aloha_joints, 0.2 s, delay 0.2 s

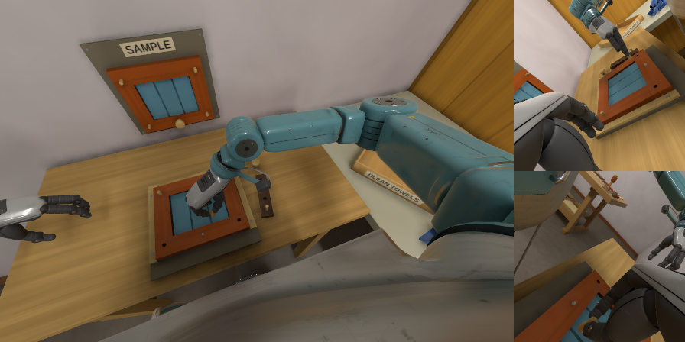R joints 73 28 -86 113 82 -53 -20, 332 27 958, -1 5 -100, -17 98 5, 0, tips 15 37 124, 16 56 125, 7 44 65. L joints 39 84 -48 107 123 -53 -66, 393 339 989, 5 -13 -99, -35 92 -14, 66, tips 15 -6 125, 21 -87 125, 4 -87 125. Torso joints 357. Base. Camera 119 -24 1402, 54 -19 -82, -33 -94 0
[0.686, 1.474, -0.833, 1.859, 2.151, -0.922, -1.156, 0.69, 0.015, -0.006, 0.125, 0.021, -0.087, 0.125, 0.004, -0.087, 0.125, 1.269, 0.489, -1.508, 1.969, 1.429, -0.924, -0.344, 0.00, 0.015, 0.037, 0.124, 0.016, 0.056, 0.125, 0.007, 0.044, 0.065, 0.357, 0.000, 0.000, 0.000]

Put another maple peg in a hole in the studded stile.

[0.685, 1.474, -0.833, 1.858, 2.154, -0.922, -1.159, 0.68, 0.015, -0.007, 0.125, 0.021, -0.088, 0.125, 0.003, -0.087, 0.126, 1.249, 0.172, -1.530, 1.830, 1.162, -0.942, 0.021, 0.00, 0.017, 0.051, 0.119, 0.019, 0.041, 0.119, 0.007, 0.045, 0.062, 0.357, 0.000, 0.000, 0.000]
